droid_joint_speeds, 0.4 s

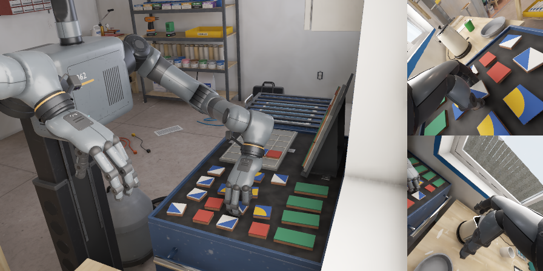R joints 55 138 -56 130 -67 42 -165, 418 -332 272, 0 0 -100, 100 0 0, 96, tips 17 -13 122, 29 106 123, 6 107 125, -18 107 121. L joints 40 30 -42 94 75 -73 -43, 540 0 18, 0 -1 -100, 5 100 -1, 41, tips 16 -16 124, 26 -74 125, 6 -74 125, -13 -41 67. Torso joints 781. Base. Camera 845 -728 597, -43 80 -42, 89 45 -7

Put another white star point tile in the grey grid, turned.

[0.00, 0.01, -0.01, 0.00, 0.01, 0.00, -0.01, 0.00, 0.000, 0.000, 0.000, 0.000, 0.000, 0.000, 0.000, 0.000, 0.000, 0.000, 0.000, 0.000, 0.01, 0.01, 0.01, 0.02, 0.00, -0.01, 0.02, 0.74, 0.002, -0.021, -0.002, 0.000, 0.009, 0.000, 0.000, 0.011, -0.002, 0.000, 0.000, -0.012, 0.000, 0.000, 0.000, 0.000]
